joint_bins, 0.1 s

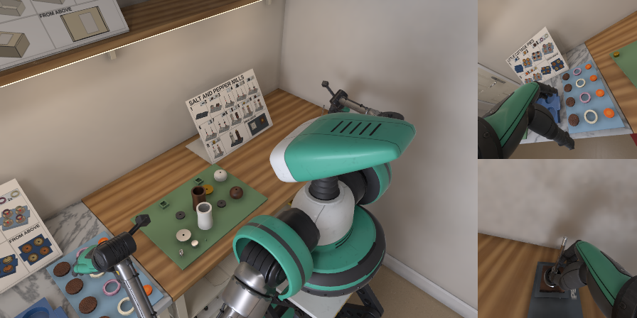R joints 49 87 -55 65 53 -53 104, 442 -786 74, 43 -9 -90, -18 -98 1, 2, tips 16 34 125, 16 59 125, 7 43 69, -10 41 61, -21 40 56. L joints -4 55 56 126 64 -108 16, 342 480 239, 0 0 -100, -96 -26 0, 96, tips 15 12 123, 21 -106 124, 4 -106 125, -13 -107 122, -28 -104 102. Torso joints 264. Base. Camera -231 600 1037, 52 -55 -65, -73 -69 0

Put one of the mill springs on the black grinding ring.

128 128 128 128 128 128 128 4 128 125 129 128 131 129 128 128 128 128 128 128 128 128 128 128 128 128 128 128 128 128 255 128 128 128 128 128 128 128 128 128 128 128 128 128 128 128 128 128 128 128
